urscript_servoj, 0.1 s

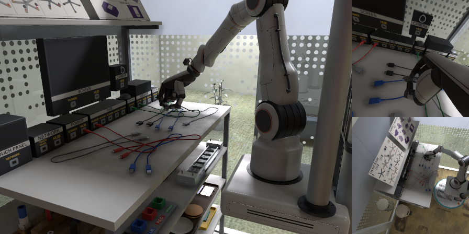R joints 43 10 113 39 48 -70, 553 -250 56, 7 32 -94, 97 -25 -1, 3, tips 24 50 153, 25 84 156, 9 64 89, -15 61 79, -31 60 72. Torso joints 442. Base. Camera 2 884 415, 39 -87 -30, -91 -41 -1
servoj([0.7522, 0.1812, 1.9788, 0.6721, 0.8360, -1.2138])
rq_move(250)
set_thumb([0.024, 0.050, 0.153])
set_index([0.025, 0.084, 0.156])
set_middle([0.009, 0.064, 0.089])
set_ring([-0.015, 0.061, 0.079])
set_little([-0.031, 0.060, 0.072])
set_torso([0.442])
set_base([0.000, 0.000, 0.0000])

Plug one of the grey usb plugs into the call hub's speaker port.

servoj([0.6602, 0.1409, 2.0150, 0.6247, 0.6089, -0.8985])
rq_move(255)
set_thumb([0.026, 0.061, 0.149])
set_index([0.027, 0.072, 0.151])
set_base([0.000, 0.000, -0.0001])
